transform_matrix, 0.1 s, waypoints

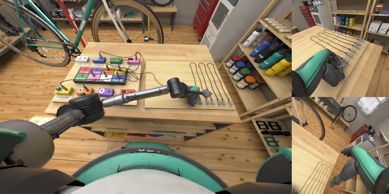R 573 -301 430, 0 0 -100, 100 0 0, 96, tips 15 -12 123, 21 106 124, 4 106 125, -13 107 122, -28 104 102. L 376 -245 7, -27 -42 -87, -84 54 0, 0, tips 18 -35 106, 19 -56 107, 7 -44 65, -10 -41 58, -22 -41 53. Base. Head 3 53. Camera 121 4 472, 51 3 -86, 5 -100 -1
right matrix: -0.002 1.000 -0.004 0.573 1.000 0.002 -0.001 -0.301 -0.001 -0.004 -1.000 0.430; gripper: 0.096; thumb: 0.015 -0.012 0.123; index: 0.021 0.106 0.124; middle: 0.004 0.106 0.125; ring: -0.013 0.107 0.122; little: -0.028 0.104 0.102
left matrix: -0.474 -0.839 -0.268 0.376 -0.727 0.544 -0.418 -0.245 0.497 -0.004 -0.868 0.007; gripper: 0.000; thumb: 0.018 -0.035 0.106; index: 0.019 -0.056 0.107; middle: 0.007 -0.044 0.065; ring: -0.010 -0.041 0.058; little: -0.022 -0.041 0.053
base: 0.000 0.000 0.000
head: 0.051 0.920

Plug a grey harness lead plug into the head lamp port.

right matrix: 0.000 1.000 -0.001 0.572 1.000 0.000 0.000 -0.300 0.000 -0.001 -1.000 0.430
left matrix: -0.474 -0.839 -0.267 0.378 -0.726 0.544 -0.420 -0.241 0.498 -0.005 -0.867 0.039; gripper: 0.001; thumb: 0.018 -0.041 0.103; index: 0.019 -0.050 0.105; middle: 0.007 -0.045 0.064; ring: -0.010 -0.042 0.056; little: -0.021 -0.042 0.052
base: 0.000 0.001 0.001
head: 0.062 0.907
